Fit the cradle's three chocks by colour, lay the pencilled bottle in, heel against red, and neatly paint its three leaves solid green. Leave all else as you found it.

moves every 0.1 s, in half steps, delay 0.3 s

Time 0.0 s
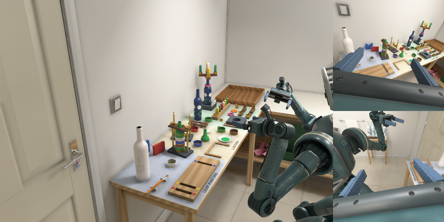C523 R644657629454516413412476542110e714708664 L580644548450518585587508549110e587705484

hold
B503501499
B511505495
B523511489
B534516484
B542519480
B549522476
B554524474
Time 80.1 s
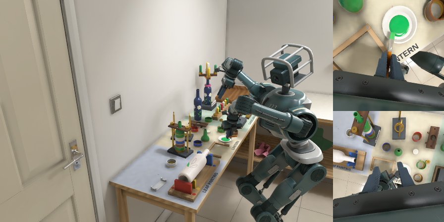C523 R573662676457590503507500600040e601631746 L590730668494597524597500524009e591642588

L468470401496484499500e537484411
L471470401497486497500e542488415
L471468401497486497500
L469470402496484499500
L469472402496484499500
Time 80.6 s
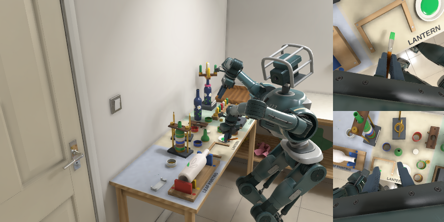C523 R573662676457590503507500600040e601631747 L582721641492598520592500539009e599637562

L469470402496484499500
L466470402496484499500e549504444
L462472404496486499500e545504454
L454474408496486499500e535508464
L446476409496484499500e524510473
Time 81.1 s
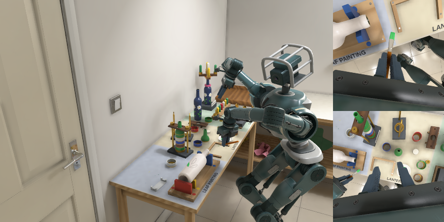C523 R573662676457590503507500600040e601631747 L574713613491598516585499552009e612638540

L438480415497484500500e511508486
L430482421497486500500
L422486428497488500500
L417492434497488500500
L422496444497488500500
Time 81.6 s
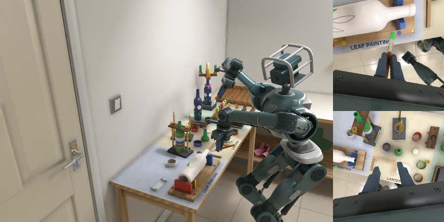C523 R573662676457590503507500600040e601631746 L560706588490599512577500564009e621640531

L435502457496490502500
L459512474
L484522492
L496520499
L500514503
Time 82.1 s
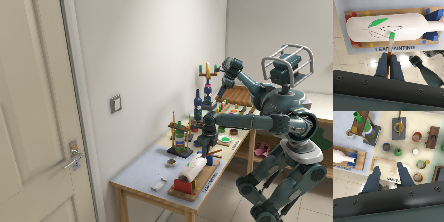C523 R573662676457590503507500600040e601631746 L540704571489599509570501572009e614643535

L502506501
L500502500
hold
hold
L498500496
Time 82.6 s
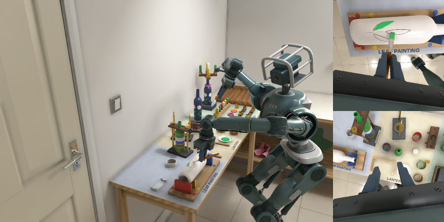C523 R573662676457590503507500600040e601631746 L538708570489599508569502572009e613645535

hold
L502500501
L507500511
L509500518500500497500
L511500522e499488507
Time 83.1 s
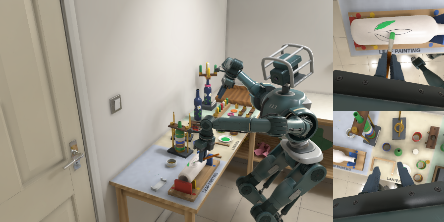C523 R573662676457590503507500600040e601631746 L537708569489599508569502572009e613646535

L512500526501500498500
L512500526
L509500523504500498500
L505500519
L499502504501500498500
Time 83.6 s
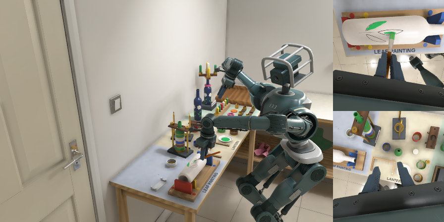C523 R573662676457590503507500600040e600631746 L540708575490599508569501572009e612644536

L494502492
L491502485501500498500
L491502482
L490502481
L491502480
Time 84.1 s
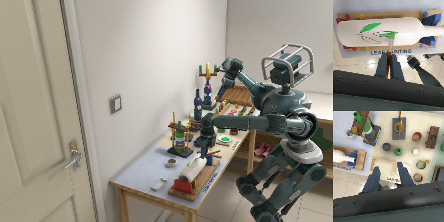C523 R573662676457590503507500600040e601631747 L540708577491599510569499572009e612644537

L491502480
L491502480497500500500
L492502481
L494502482497498500500
L496502483
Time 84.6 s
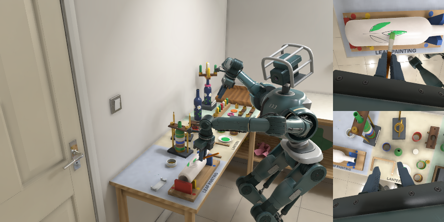C523 R573662676457590503507500600040e601631747 L538708571491599511569498572009e612645536

L496502486496500502500
L504504495495500503500
L511504506
L515502513496500502500
L514500514
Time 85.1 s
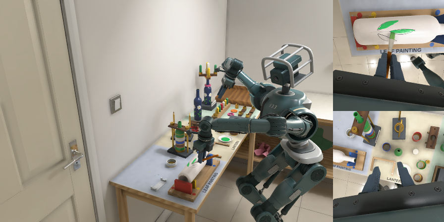C523 R573662676457590503507500600040e601631747 L536708567490599508569501572009e612646536

L512500517
L509500518
L508500519
L506500521501500498500
L505500519503500497500
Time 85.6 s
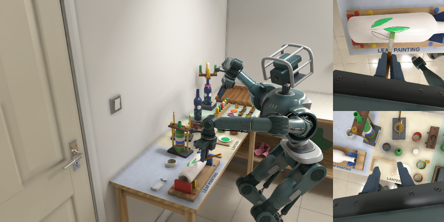C523 R573662676457590503507500600040e600631746 L540708571488599506569504572009e614644535

L503500518503502497500
L501502514504502498500
L501500511504500498500
L501498506
L499492502
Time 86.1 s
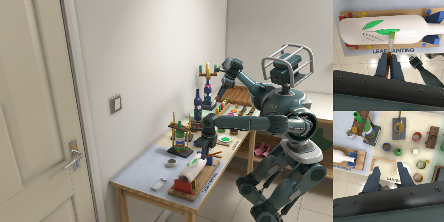C523 R573662676457590503507500600040e600631746 L541708576489599508569502572009e613644536

L500482500e503486505
L500476500
L500482500
hold
hold
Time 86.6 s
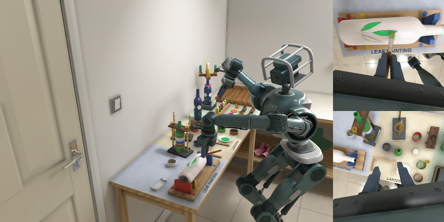C523 R573662676457590503507500600040e600631746 L541706577490599509569500572009e613643536

hold
L521500507
L545500514500502500500
L570496522
L590496530501502498500
L600498533501502498500
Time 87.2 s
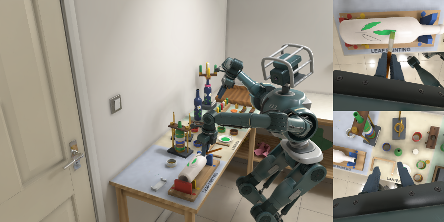C523 R573662676458590503507500600040e601631746 L543704578490599509569500572009e614642536

L600498536501504498500e546488476
L598502545501506498500e536486485
L592506555501508498500e519488495
L578514569501510498500e495484512
L563520583501514498500e472478531
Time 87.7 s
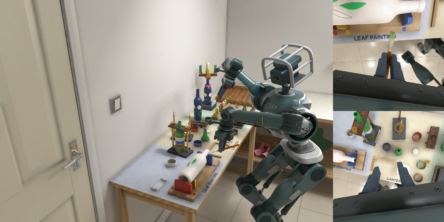C523 R573662676458590503507500600040e601631746 L567704585490599510571501571009e626639528

L546528592501516498500
L529532599503518500500
L517534602503520500500
L508536603503520500500e429490586
L506536606503520503500
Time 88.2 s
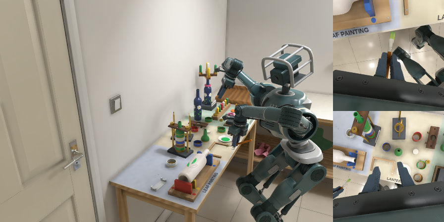C523 R573662676457590503507500600040e600631746 L587708606491599511578500562009e623634534

L507534604503520503500
L507536604504520501500
L506536603504520501500
L506536606503520503500e460520602
L507536604503520503500e469522604
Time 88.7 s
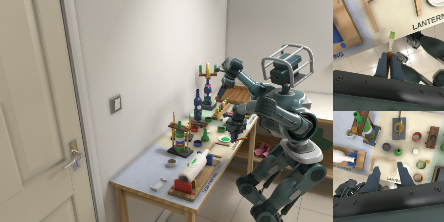C523 R573662676457590503507500600040e601631746 L590718634493599514589500546009e603632558

L506534603503520503500
L505536600503518503500
L504538589503516503500
L504538571503514503500
L501538540
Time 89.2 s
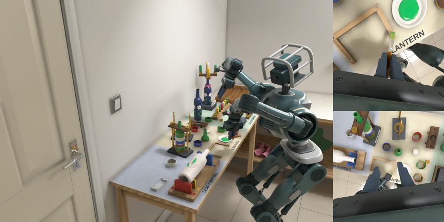C523 R573662676457590503507500600040e601631746 L592728662495598517596500529009e593639586

L499532514502502501500
L497518500
L500506500
hold
hold
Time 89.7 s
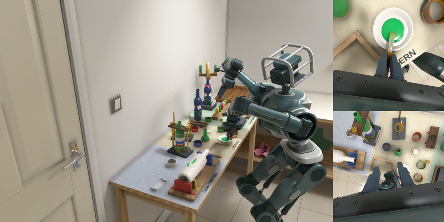C523 R573662676457590503507500600040e601631746 L593738677495598519598501519009e590648601

L500482497
L498464490
L489460460502494501500
L481464425502486504500
L475470407502482504500
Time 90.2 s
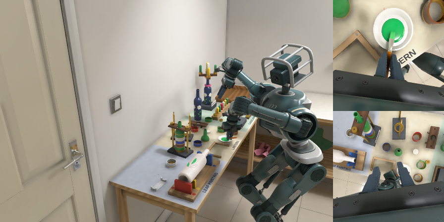C523 R573662676457590503507500600040e601631746 L593736677495598520598501519009e590647600

L475474402502482504500e521462411
L475478402502482504500
L475478402502482504500
L475476402502482504500
L476476403502484504500
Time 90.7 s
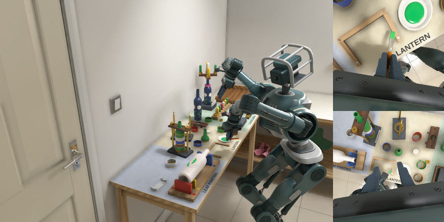C523 R573662676457590503507500600040e601631747 L587727655489597521595504532009e594638580

L476478403502484504500e551490410
L475478402502482504500
L475476402502482504500
L475476402503482505500
L475478402503482505500
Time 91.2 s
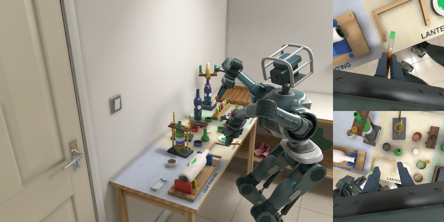C523 R573662676457590503507500600040e601631747 L581721628481596521588507548009e605633553

L474476403503484505500
L469478402503484503500e567544431
L464480403503482503500
L455484406503484505500e550548455
L448484413503486505500e534546468
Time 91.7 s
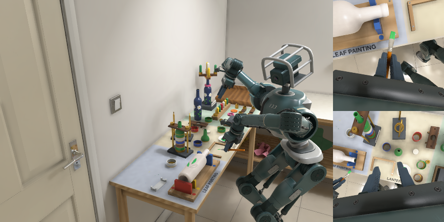C523 R573662676457590503507500600040e601631747 L574714601473594521578508562009e624639529

L438490418503486503500e518530481
L431492423503488503500e502514494
L425494430505488504500e490506502
L421496435503488505500
L429504444502492504500
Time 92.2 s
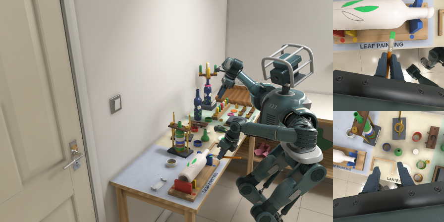C523 R573662676457590503507500600040e601631747 L560710576468592521568507573009e636651518

L439506455503494503500
L461514478502496501500
L481520498
L492518504
L496512502
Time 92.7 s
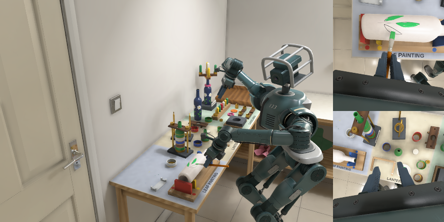C523 R573662676457590503507500600040e601631746 L541711561464591522562506578009e631653520

L499506502
hold
hold
L500500500
hold
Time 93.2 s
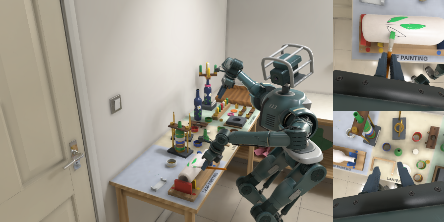C523 R573662676457590503507500600040e601631746 L539714561463591521562507578009e628654521

L500502500
hold
L500502500
hold
hold
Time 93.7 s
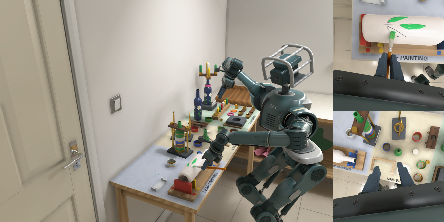C523 R573662676457590503507500600040e601631746 L539714561463590521562507578009e628654521

L496502499
L494500498501500498500
L497500500
L506504505497498500500
L515506510496498502500
L520506514496498502500
L517506517496498502500
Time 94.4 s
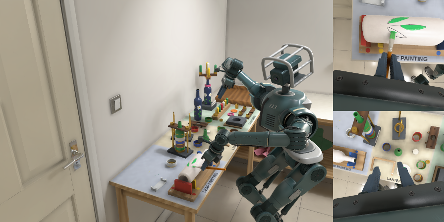C523 R573662676457590503507500600040e601631746 L539714561463590522562506579009e628654521

L516504518
L516504518498500499500
L511504515e502490501
L502502504
L491500495501502498500
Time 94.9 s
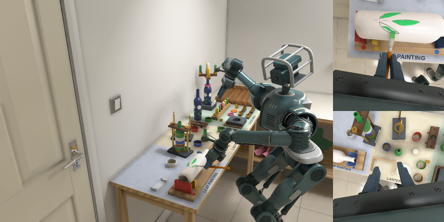C523 R573662676457590503507500600040e601631746 L543715565461590518560510579009e630654520

L483498489503502497500
L480496486504502498500
L480498486
L481498485501500498500
L481498485503500497500
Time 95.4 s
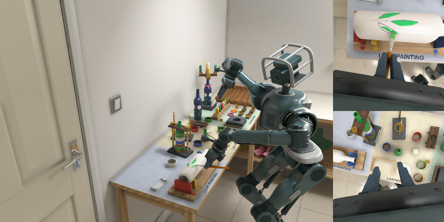C523 R574662676457590503507500600040e601631747 L542715565463591520561508579009e630653520

L483500486503502497500
L485500487503502497500
L486500489
L499504494499498502500
L513506500495496503500
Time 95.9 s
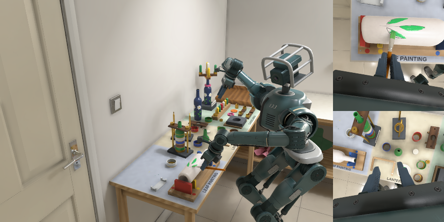C523 R573662676457590503507500600040e600631747 L538714561465591523563505578009e627654521

L520508504493498502500
L519508508495498503500
L518506512496498502500
L517506514497498500500
L514504514497498500500
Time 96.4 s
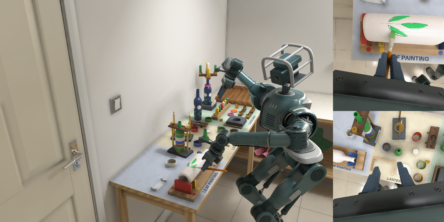C523 R573662676457590503507500600040e600631747 L540715561462590520561508579009e629654521

L513504516
L509502515
L507502511
L505498507
L504494501
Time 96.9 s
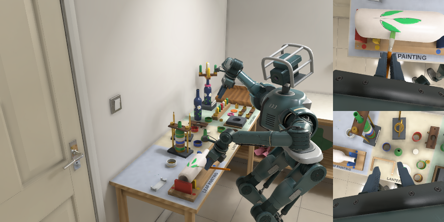C523 R573662676457590503507500600040e600631746 L544716565460590517559511580009e631654520

L509486495e511488499
L512480495e515488497
L509476508e504492501
L505476525500498497500
L502468548499496492500
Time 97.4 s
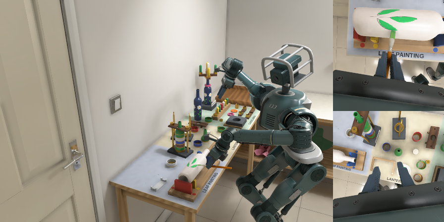C523 R573662676458590503507500600040e601631747 L546714565461590517560511580009e632652520

L501460565500494487500
L497466576498488480500
L493482575496484473500
L492494560498486475500
L493500540498488480500
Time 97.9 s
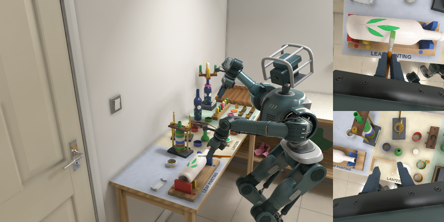C523 R573662676457590503507500600040e601631746 L547705576467593515557507582009e628647523

L496500520
hold
hold
hold
hold
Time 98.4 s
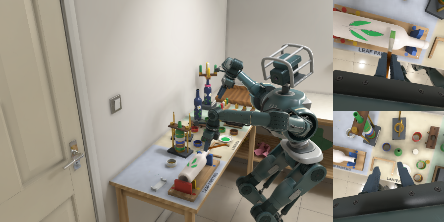C523 R573662676457590503507500600040e600631746 L545704588482598510548500588009e614640537

hold
L500500497
hold
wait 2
L500488500
L500474500e505484507
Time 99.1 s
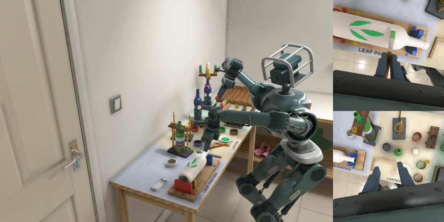C523 R573662676457590503507500600040e601631746 L545704588481598510548500588009e614641536

L500458500
L500450500
L500456500
L500468500
L502484501
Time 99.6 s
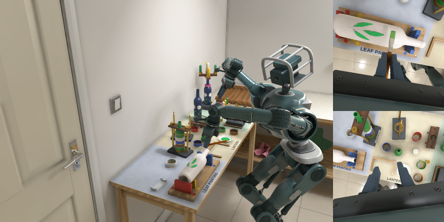C523 R573662676457590503507500600040e601631746 L545697588481598510548500588009e615638537

hold
L500500500
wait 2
B501502499
B502505497
B503508494
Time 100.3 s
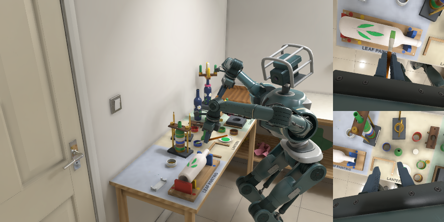C523 R573662676457590503507500600040e601631746 L545691588481598510548500588009e616636538

B504512492
B505515490
B507518488
B508521486
B509524484
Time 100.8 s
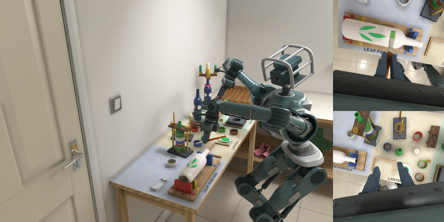C523 R573662674458590504509500600040e601631744 L543691586482598510550500587009e614636535

B509526483
B510528482
B511531480
B512533478
B513534477
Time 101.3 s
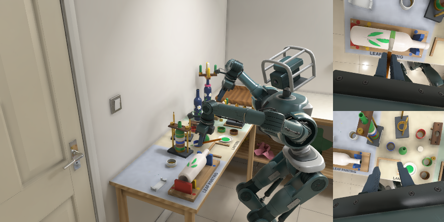C523 R572662666458590506515500599040e604631735 L536692580482598512555500583009e604636526

B514535476
B514536476
B514537475
B514538475
B515538474
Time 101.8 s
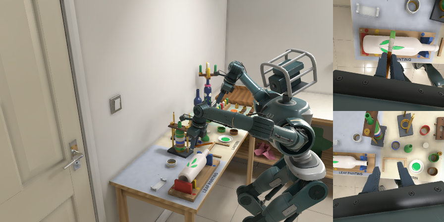C523 R568662655459590510524500597040e607631721 L526692573483598513562500578009e589636513

B515538475
B514537475
B513537475
B513535476
B513534477
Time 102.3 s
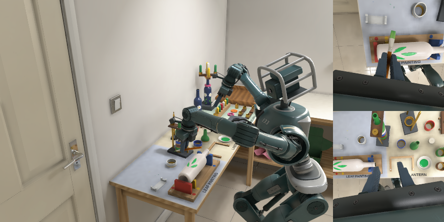C523 R564662643460590514533500594040e608631705 L513692565485598515570500572009e571636499

B513533478
B512531480
B511528481
B509526483
B508524484
